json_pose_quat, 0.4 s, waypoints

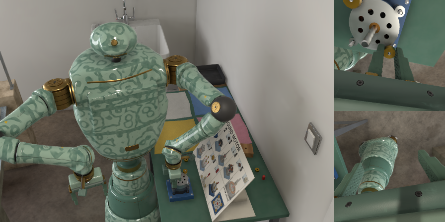R 354 -208 275, 0 1 -100, 1 -100 -1, 98. L 265 145 103, -1 1 -100, 99 -17 -1, 19. Base. Camera 1215 -180 1335, -74 23 -63, 32 95 -2
{"right": {"position": [0.354, -0.208, 0.275], "rotation": [0.004, -1.000, -0.006, 0.002], "gripper": 0.098}, "left": {"position": [0.265, 0.145, 0.103], "rotation": [0.005, -0.765, -0.644, -0.001], "gripper": 0.019}, "base": [0.000, 0.000, 0.000]}

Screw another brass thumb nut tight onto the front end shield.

{"left": {"rotation": [0.005, -0.766, -0.643, -0.001], "gripper": 0.030}}
